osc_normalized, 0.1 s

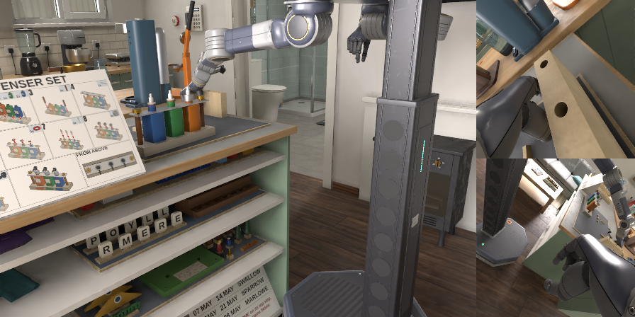R 270 -439 1094, 0 0 -100, -4 100 0, 18, tips 15 24 124, 15 70 126, 7 43 74, -10 40 66, -21 39 59. L 735 86 907, 1 0 -100, -100 0 -1, 26, tips 15 -26 124, 24 -66 125, 7 -67 125, -10 -41 60, -21 -40 54. Base. Camera -574 1143 1247, 67 -67 -32, -71 -70 -3

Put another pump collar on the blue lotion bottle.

[0.000, 0.000, 0.000, 0.000, 0.000, 0.000, 0.62, 0.000, 0.000, 0.000, 0.000, 0.000, 0.000, 0.000, 0.000, 0.000, 0.000, 0.000, 0.000, 0.000, 0.000, 0.000, -0.012, 0.016, 0.052, 0.002, 0.002, 0.014, 0.76, 0.000, 0.000, 0.000, -0.002, 0.008, -0.006, 0.000, 0.000, 0.000, 0.000, 0.000, 0.000, 0.000, 0.000, 0.000, 0.000, 0.000, 0.000]
